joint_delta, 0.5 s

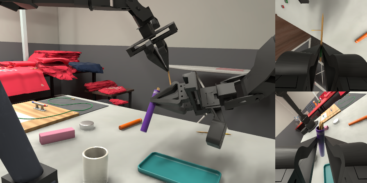R joints 41 16 118 101 57 83, 293 -42 136, -16 95 -26, 82 -2 -57, 14. L joints 53 29 58 -2 59 65, 431 -11 208, 36 -42 -83, -11 87 -48, 3. Camera -141 -219 256, 87 45 -20, 47 -88 3

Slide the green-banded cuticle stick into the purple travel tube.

R500500500500500500496 L563443511478507233497
